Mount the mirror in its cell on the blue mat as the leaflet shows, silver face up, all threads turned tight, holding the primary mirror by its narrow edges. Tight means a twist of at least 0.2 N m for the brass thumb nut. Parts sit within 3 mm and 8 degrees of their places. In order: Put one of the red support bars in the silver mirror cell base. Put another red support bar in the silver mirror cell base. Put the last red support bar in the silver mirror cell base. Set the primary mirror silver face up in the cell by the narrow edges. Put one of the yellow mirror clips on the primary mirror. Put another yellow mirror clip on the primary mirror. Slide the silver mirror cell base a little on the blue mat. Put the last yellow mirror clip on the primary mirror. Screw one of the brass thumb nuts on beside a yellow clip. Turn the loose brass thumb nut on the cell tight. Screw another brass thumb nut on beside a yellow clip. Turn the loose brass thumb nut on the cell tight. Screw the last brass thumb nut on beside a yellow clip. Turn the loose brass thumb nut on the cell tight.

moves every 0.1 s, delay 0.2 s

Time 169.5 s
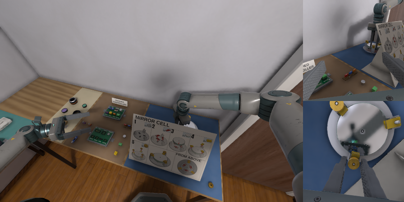C548 R544686358501600500549500413032e611583321 L415650346591516539542478412128e355614238

R500499499499434500500e494488507
R501499499500434500500
R501499499500435500500
R501499499500435500500
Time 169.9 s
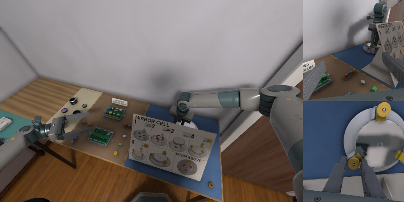C548 R544687358501600500595499469032e610579323 L415649346591516539542478412128e355614238

R501499498499435500500e494489506
R501499499499435500500
R501499499499435500500
R501499499499435500500
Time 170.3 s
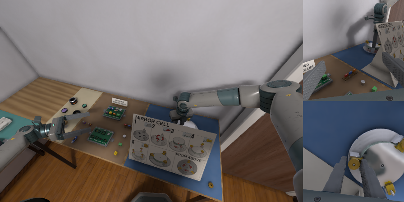C548 R544686358501600500591499541032e609575324 L415649346591516539542478412128e355614238

R501499500500441500468e494491505
R501499499500475500500
R501499499500515500500
R501499499500547500500
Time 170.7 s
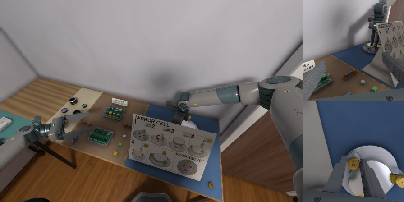C548 R544686358501600500543499590024e608572326 L415649346591516539542478412128e355614238

R501499499501561500500e502509497
R501499499501565500500
R501499499501565500500
R500499498501565500500
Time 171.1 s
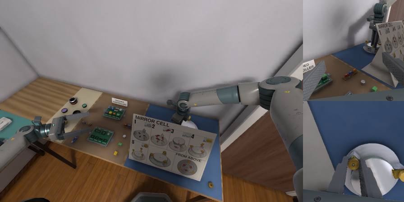C548 R544686358501600500584499554024e609575324 L415649346591516539542478412128e355614237

R500499498501565500500e503511495
R500499498501565500500
R500499498501565500500
R500499498501565501500e502511496
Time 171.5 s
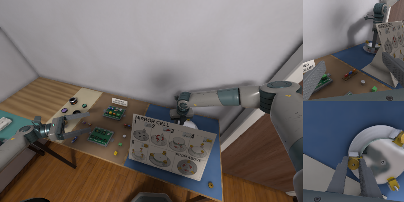C548 R544686358501600500600499493024e610579322 L415650346591516539542478412128e355614237

R500499498501565501500
R500499498501565501500
R500499499500565501500
R500499499500566501500e501513495
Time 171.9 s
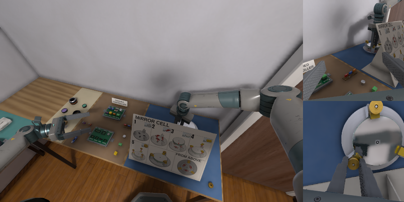C548 R545686358501600500569500428024e611582321 L415650346591516539542478412128e355614237

R499499499500562501500
R500499499501545500500
R501499499500525500500
hold
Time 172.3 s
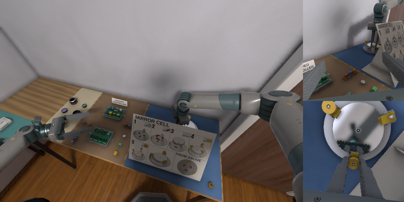C548 R544686358500600500505500400024e612586319 L415649346591516539542478412128e355614238

R501499499500504500500
hold
hold
hold
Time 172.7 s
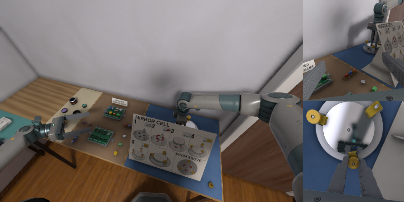C548 R544686358500600500491500400024e613586319 L415649346591516539542478412128e355614237

R501499499500501500510
hold
hold
hold
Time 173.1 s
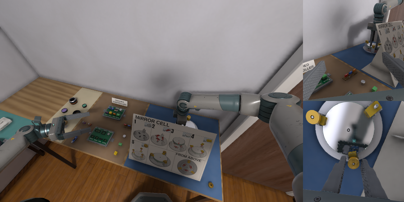C548 R544686358501600500490500400034e612586319 L415649346591516539542478412128e355614238

R501495499
R502486499
R508473502
R518463506
R531456509
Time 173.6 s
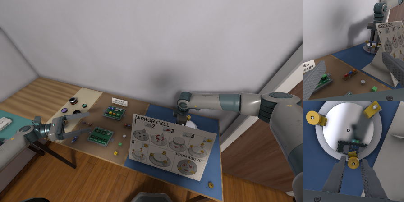C548 R545684358501600500490500401034e614585319 L415649346591516539542478412128e355614237

R544455511e531468489
R553459504
R559467492500499500500
R561477477500494500500
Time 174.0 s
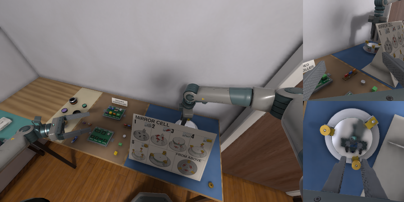C548 R554671361500600500490500401034e623575315 L415649346591516539542478412128e355614237

R561486464500486500500
R558493456500476500500
R556497451499469500500e545487451
R554499449499464500500e542486449
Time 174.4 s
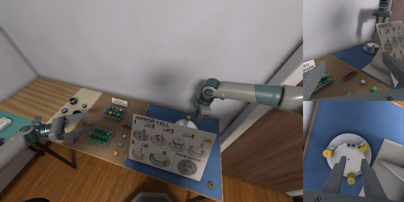C548 R574663355500600501499501400034e640570302 L415650346591516539542478412128e355614238

R554500448499460500500e540484446
R553501448500456500500
R553501448500453499500
R553501448499450499500
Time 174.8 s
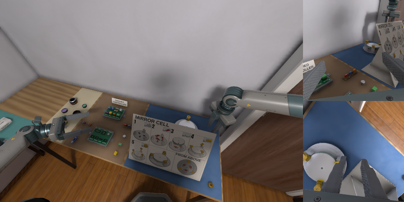C548 R592663339500600500539500408034e654565284 L415650346591516539542478412128e355614238

R553501448499449499500
R551502446499447500500
R547505443499446500500
R532511441499446500500
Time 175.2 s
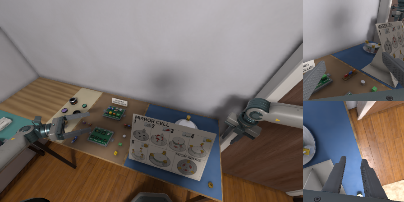C548 R609664322501600500582500442034e664561263 L415649346591516539542478412128e355614238

R510520441500446500500
R484528447500447500508
R464533455500448500500e497511510
R450534463499450500500
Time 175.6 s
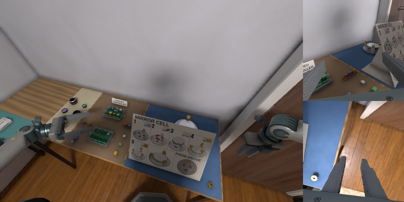C548 R618668304500600501600500500034e667560247 L415649346591516539542478412128e355614239

R444534468499453500500
R442534469499456500500
R442534470500459500500
R445533471500464500500
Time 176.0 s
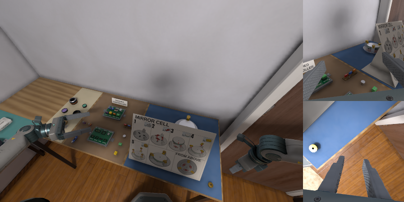C548 R603679292501600500585499553042e664568258 L415650347591516539542478412128e355614238

R449532473500470501500e474546538
R460530478500478501500
R472526485500486501500
R484520491
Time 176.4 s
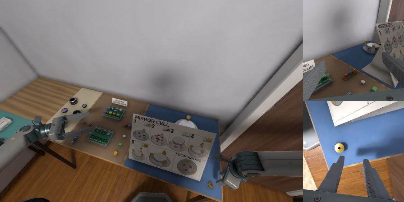C548 R586691282501600500557499582042e656582272 L415649346591516539542478412128e355614238

R493511496500497500500
hold
hold
hold
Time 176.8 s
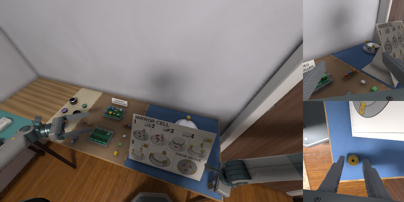C548 R580697279501600500549499587042e653588275 L415650346591516539542478412128e355614238

R500503499500500501500
R500507499
R500510499
R500510500500500501500
hold
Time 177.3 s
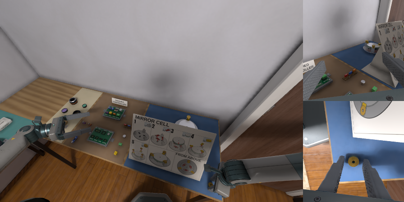C548 R580698279500600500549500587042e653588275 L415650346591516539542478412128e355614238

R500503499
hold
hold
R501500499500500500460
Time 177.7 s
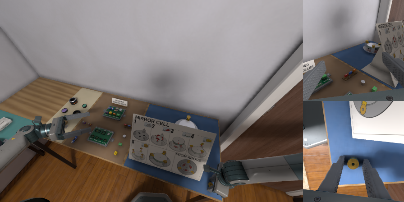C548 R580701280499600500549500587042e653589275 L415650346591516539542478412128e355614238

R501500499500500500460
R501500499500500500470
hold
R501495499
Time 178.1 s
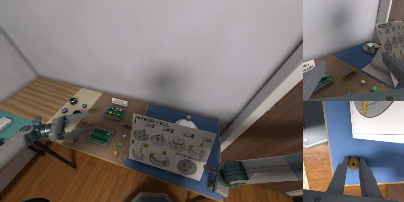C548 R580701280499600500549500587024e653589275 L415650346591516539542478412128e355614238

R501487500
R503476506
R507466515500498500500
R513459526500496500500e511465501
R517454536500493500500
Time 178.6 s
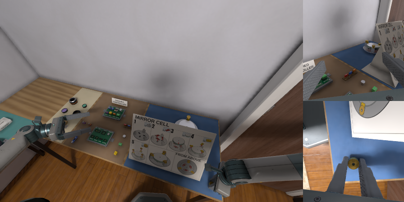C548 R581695281499600500549500587024e655585274 L415650346591516539542478412128e355614238

R521453544500490500500
R522454549500489500500
R522458553500487500500
R521463557500487500500e501467509
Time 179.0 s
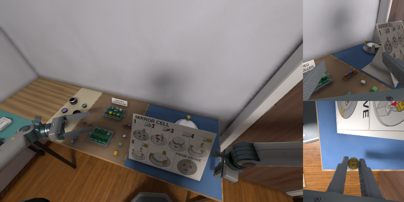C548 R587680294499600500540501592024e659571273 L415649346591516539542478412128e355614238

R519469561500486500500
R517475565501486499500
R514481567501485499500
R512486569501485500500
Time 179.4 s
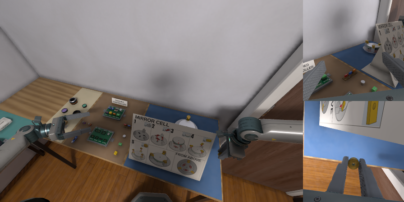C548 R593669314499600499525501597024e659562276 L415649346591516539542478412128e355614238

R505492569501485500500e479492539
R495499568501486500500
R478507559501487500500
R461517544501488500500
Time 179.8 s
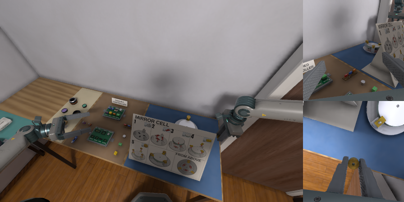C548 R595666337499600499509501600024e653559288 L415649346591516539542478412128e355614238

R450525527501489500500
R449530515501490500500
R457530506501493500500
R470527500
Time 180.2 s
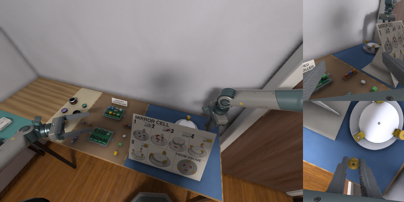C548 R582673349500600499496501600024e640564303 L415649346591516539542478412128e355614237

R483521498501498500500e484512513
R493512497
hold
hold
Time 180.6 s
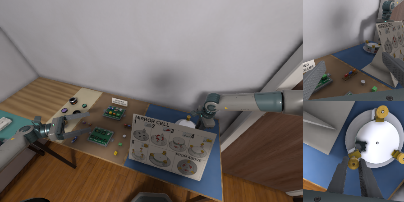C548 R574681349500600500492500600024e634569308 L415649346591516539542478412128e355614238

hold
R499499499
R499500499
R499501499
R500502499
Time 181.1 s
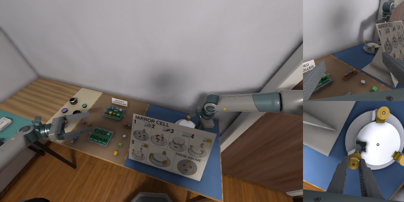C548 R573681349500600500492500600024e634569308 L415650346591516539542478412128e355614238

R500503499
R500504499
R500506499
R501507499
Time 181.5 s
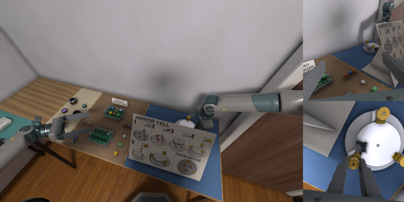C548 R573682349500600500492500600024e633570309 L415650346591516539542478412128e355614238

R501507499
R501506499500503500500
R501503499500521500500
R500501499500542500500
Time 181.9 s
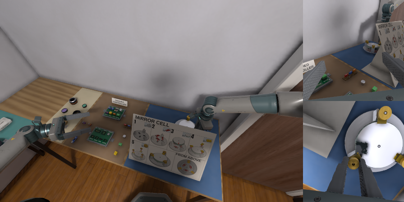C548 R573685349500600500492500600024e633572309 L415650346591516539542478412128e355614238

R500500499500558500500e501511496
R500500499500565500500
R500500499500567500500
R500500499500568500500e501510496
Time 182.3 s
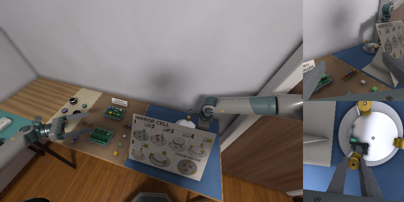C548 R573685349500600500545500589024e633575307 L415650346591516539542478412128e355614238

R500500499500568500500
R500500499500568500500
R500500499500568500500
R500500499500568500500e502511494
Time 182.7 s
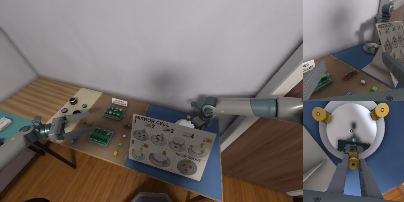C548 R573685349500600500594500533024e634578305 L415650346591516539542478412128e355614238

R500500499500568500500
R500500499500568500500
R500500499500568500500
R500500499500568500500e500512495
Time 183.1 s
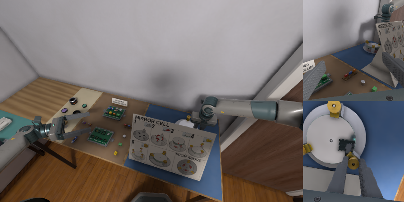C548 R573685349500600500591500458024e635582303 L415649346591516539542478412128e355614238

R500500499500568500500
R500500499500568500500
R500500499500568500500
R500500499500564500500e499511495
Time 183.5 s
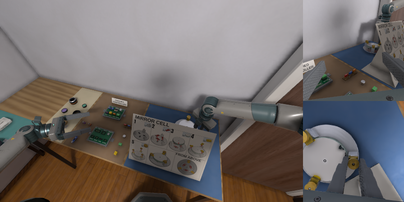C548 R573685349500600500536500407024e636586301 L415649346591516539542478412128e355614238

R500500499500546500500
R500500499500526500500
hold
hold
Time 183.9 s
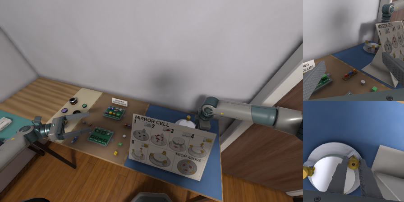C548 R573685349500600500480500402024e636589299 L415649346591516539542478412128e355614238

hold
hold
R500500499500478500510
R500500499500456500508
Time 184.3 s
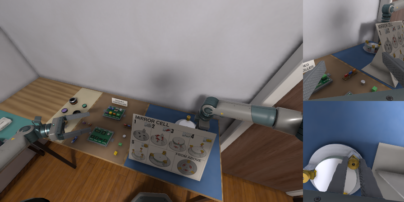C548 R573685349500600500477500403024e636589299 L415650346591516539542478412128e355614238

R500500500500439500500
R501499499500433500500e498487509
R501499500500432501500
R501499499500431500500
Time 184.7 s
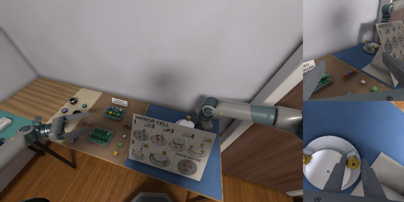C548 R573685349500600500532500405032e636586301 L415650346591516539542478412128e355614238

R501499499500431500500
R500499499500431500500e497487508
R500499499500431501500
R500499499500431501500
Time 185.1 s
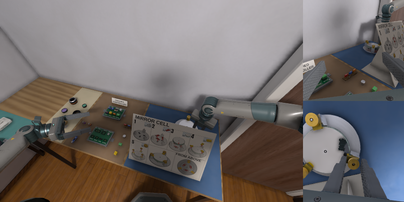C548 R573685349500600500589500455032e635582303 L415649346591516539542478412128e355614238

R501499499500431500500e497488508
R501499499500431500500
R500499499500431500500
R500499499500432500500e496488508
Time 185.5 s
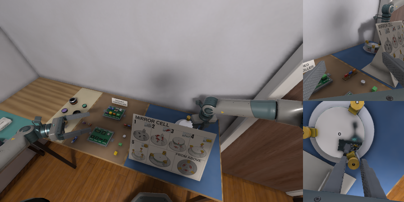C548 R573685349500600500595500531032e634578305 L415649346591516539542478412128e355614238

R501499499500432501500
R501499499500431501500
R501499499500431501500e496488507
R501499499500438500468
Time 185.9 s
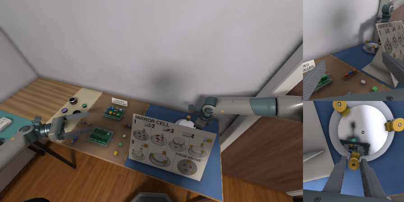C548 R573685349500600500546500589032e634574307 L415649346591516539542478412128e355614238

R501499499500474500500
R500499499500516500500
R500499499500549500500
R500499499500564500500e502511495
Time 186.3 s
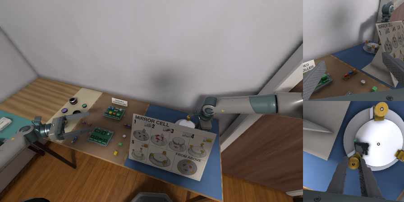C548 R573685349500600500515500599024e633573308 L415650346591516539542478412128e355614238

R500499499500568500500
R500499499500569500500
R500499499500569500500e501509496
R500499499500569500500
